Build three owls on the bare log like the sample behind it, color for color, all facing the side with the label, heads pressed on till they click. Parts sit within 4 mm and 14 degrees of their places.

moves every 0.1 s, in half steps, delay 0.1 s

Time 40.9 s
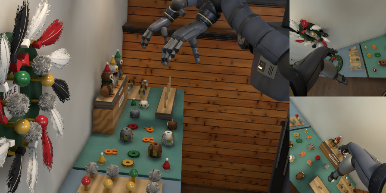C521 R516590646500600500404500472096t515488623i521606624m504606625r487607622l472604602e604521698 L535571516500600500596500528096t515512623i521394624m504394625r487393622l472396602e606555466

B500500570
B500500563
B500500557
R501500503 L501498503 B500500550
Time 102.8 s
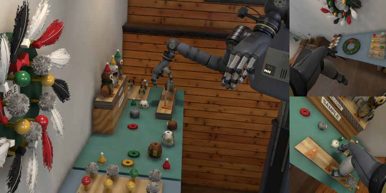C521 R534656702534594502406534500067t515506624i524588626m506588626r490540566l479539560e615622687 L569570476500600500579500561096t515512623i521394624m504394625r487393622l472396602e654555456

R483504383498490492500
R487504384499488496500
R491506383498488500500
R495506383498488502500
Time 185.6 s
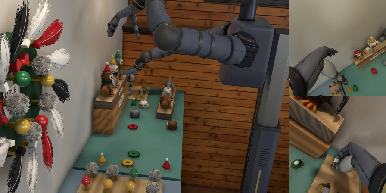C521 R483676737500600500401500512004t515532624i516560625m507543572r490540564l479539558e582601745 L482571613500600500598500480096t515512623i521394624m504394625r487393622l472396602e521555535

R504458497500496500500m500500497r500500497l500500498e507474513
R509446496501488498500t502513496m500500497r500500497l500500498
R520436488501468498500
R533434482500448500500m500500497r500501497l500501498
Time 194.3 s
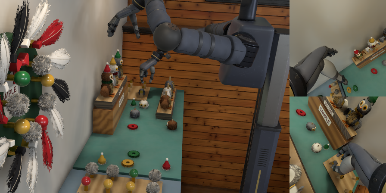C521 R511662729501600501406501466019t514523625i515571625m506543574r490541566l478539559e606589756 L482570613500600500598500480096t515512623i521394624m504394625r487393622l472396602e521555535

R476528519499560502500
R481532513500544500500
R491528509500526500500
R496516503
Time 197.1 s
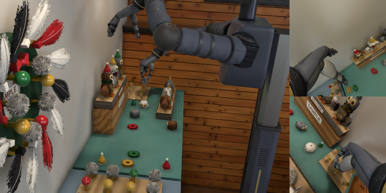C521 R512656735500600501407500462004t515534624i515561625m507544565r490541558l479540552e609586757 L482570613500600500598500480096t515512623i521394624m504394625r487393622l472396602e521555535

R531482502500432500500
R531484502500432500500
R531488502500432500500
R531490502500432500500e479500497
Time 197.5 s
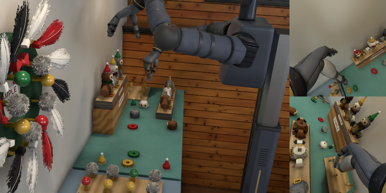C521 R518652735499600501433500426004t515534624i515561625m507545563r490542556l478541551e609586757 L482571613500600500598500480096t515512623i521394624m504394625r487393622l472396602e521555535

R531492502500432500500
R530494503500432500500
R530496503500432500500
R530498503502432501500
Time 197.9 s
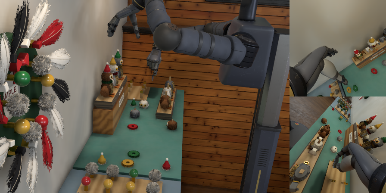C521 R525651735498600500478500403004t515534624i515561625m507545563r490542556l478541551e604587756 L482571613500600500598500480096t515512623i521394624m504394625r487393622l472396602e521555535

R532500504502434501500
R533500502500434500500
R531500502500432500500
R530502503503432499500e476498493
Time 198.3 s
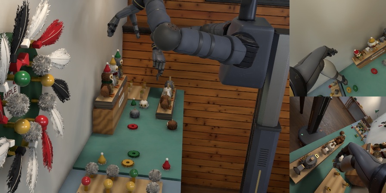C521 R532650736497600499528500404004t515534624i515561625m507545563r490542556l478541551e599589755 L482570613500600500598500480096t515512623i521394624m504394625r487393622l472396602e521555535

R530506503501434498500e478496494
R531508502500434500500
R531510502500432500500
R530512503500432500500
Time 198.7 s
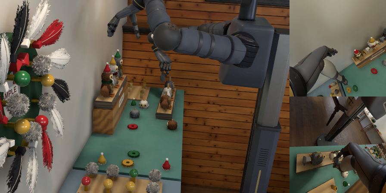C521 R539651737497600498571501430004t515534624i515561625m507545563r490542556l478541551e595589754 L482571613500600500598500480096t515512623i521394624m504394625r487393622l472396602e521555535

R530516503500436500500
R529520502500440500500
R522524501500454500500
R513526501500470500500
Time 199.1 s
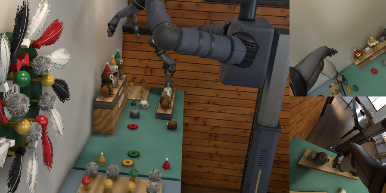C521 R545655737498600497596501472004t515534624i515561625m507545563r490542556l478541551e595589754 L482571613500600500598500480096t515512623i521394624m504394625r487393622l472396602e521555535

R506518501500486500500
hold
hold
hold
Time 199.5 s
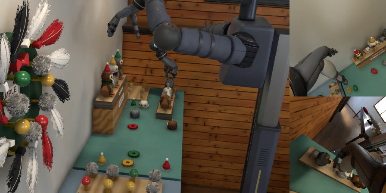C521 R547659737499600496599501486004t515534624i515561625m507545563r490542556l478541551e596590753 L482571613500600500598500480096t515512623i521394624m504394625r487393622l472396602e521555535

R501500498500500500500
R500506500
R500510500
R500512500
R500512500501498503500
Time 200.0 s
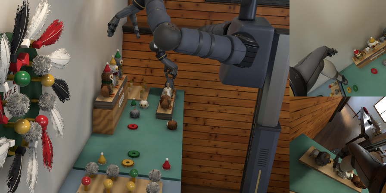C521 R547660737499600496599501486004t515534624i515561625m507545563r490542556l478541551e595591753 L482571613500600500598500480096t515512623i521394624m504394625r487393622l472396602e521555535

R500510500
R500510500
R500512500
R499512502501500503500
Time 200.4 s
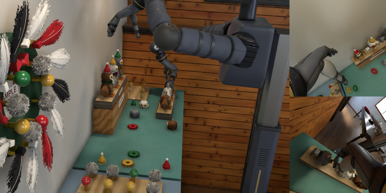C521 R547663737497600496599502487004t515534624i515561625m507545563r490542556l478541551e595592753 L482570613500600500598500480096t515512623i521394624m504394625r487393622l472396602e521555535

R499510502
R500510500
R501510498
R500508500
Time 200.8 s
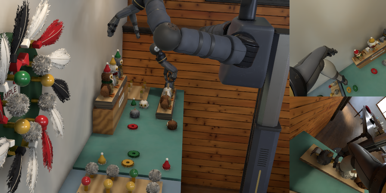C521 R547665738496600497599503487004t515534624i515561625m507545563r490542556l478541551e595593753 L482571613500600500598500480096t515512623i521394624m504394625r487393622l472396602e521555535

R500508500
R500510500
R500510500e494498499
R500510500
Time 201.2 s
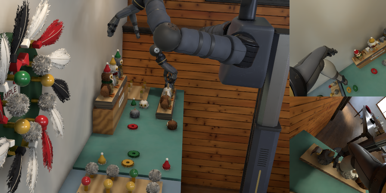C521 R547667738496600497599503487004t515534624i515561625m507545563r490542556l478541551e595593753 L482571613500600500598500480096t515512623i521394624m504394625r487393622l472396602e521555535

R498506499
R501504498
hold
hold
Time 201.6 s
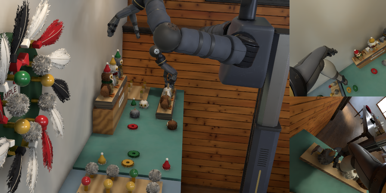C521 R547668737496600497599503487004t515534624i515561625m507545563r490542556l478541551e594593752 L482571613500600500598500480096t515512623i521394624m504394625r487393622l472396602e521555535

hold
R500498500t502513496i502488496m500500499r500501500l500501500
R500496500t501506499i501495499
Rt500499500i500501500m500500501r500499500l500499500
Rt500498500i500502500m500500501r500499500l500499500
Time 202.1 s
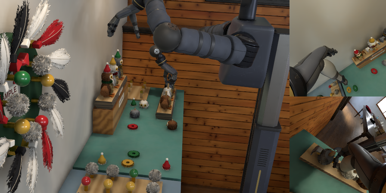C521 R547668738496600497599503487005t515533625i515562625m507545563r490542556l478542551e595593752 L482571613500600500598500480096t515512623i521394624m504394625r487393622l472396602e521555535

Rt500497500i500502500
Rt500496500i500503500
Rt500495500i500504500m500499503r500499502l501499502
R500494500i499502500m500498504r500499506l501499505
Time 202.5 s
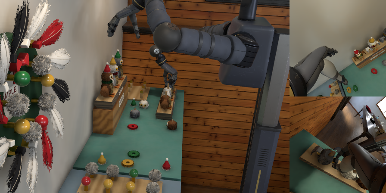C521 R547668738496600497599503487011t514529625i515565625m507545564r490541556l478541551e595593752 L482571613500600500598500480096t515512623i521394624m504394625r487393622l472396602e521555535

R500480500m500500506r500500505l501499505
R498458495500508500500m499500506r500500503
R494436485500522500500i500501500r500500502l500500502
R489426475501538498500m500499503r500500502l500500502
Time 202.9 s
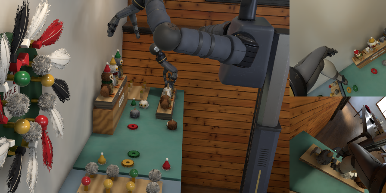C521 R547662737496600497598503482014t514526625i515567625m506544571r490540562l479539556e596590754 L482571613500600500598500480096t515512623i521394624m504394625r487393622l472396602e521555535

R486434464501554498500m500500502r500500502
R483446461499562497500i500499500m500500502r500500502l501500502
R481456460498566499500i500499500r500500502
R481464460500566500500e512484507
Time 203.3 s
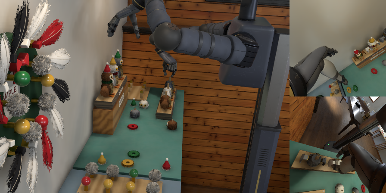C521 R544649730496600499586503450014t514526625i515568625m506543573r490540564l478539558e597588754 L482571613500600500598500480096t515512623i521394624m504394625r487393622l472396602e521555535

R484470459501566498500
R484472459498566499500
R484476459498566499500
R482480458498564499500
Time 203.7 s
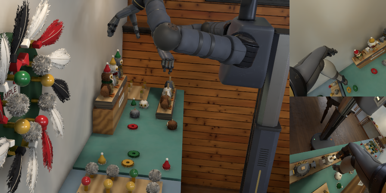C521 R540642721497600501552502414014t514526625i515568625m506543574r490541566l479539559e600586756 L482571613500600500598500480096t515512623i521394624m504394625r487393622l472396602e521555535

R481482460498564499500
R483482461498566499500
R484486459498566499500
R484488459500566500500
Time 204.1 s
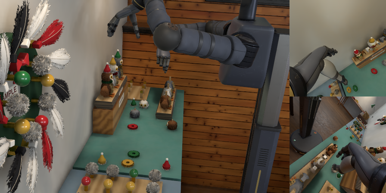C521 R535637711499600501499501400014t514526625i515568625m506543574r490541566l479539559e608583757 L482571613500600500598500480096t515512623i521394624m504394625r487393622l472396602e521555535

R481490460500566500500
R481492460497566501500
R484496459497564501500e512486502
R484500459498564499500
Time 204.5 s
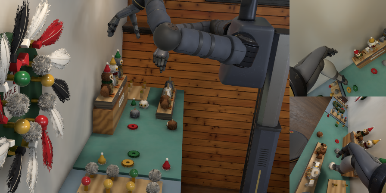C521 R531635702500600501451501413014t514526625i515568625m506543574r490541566l479539559e612581758 L482571613500600500598500480096t515512623i521394624m504394625r487393622l472396602e521555535

R483506461497562501500
R486512467497552501500
R490518476500538500500
R493520487500522500500
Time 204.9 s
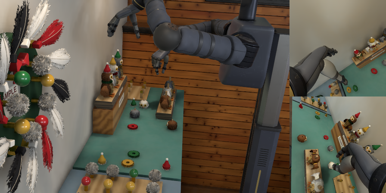C521 R528637695500600500422500437014t514526625i515568625m506543574r490541566l479539559e610582758 L482571613500600500598500480096t515512623i521394624m504394625r487393622l472396602e521555535

R497512496499510502500
hold
R502498501500500500500
hold
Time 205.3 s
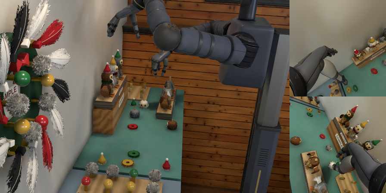C521 R528639694500600500416500445014t514526625i515568625m506543574r490541566l479539559e609583758 L482571613500600500598500480096t515512623i521394624m504394625r487393622l472396602e521555535

R500500500
B500500497
B500500488
B500500474
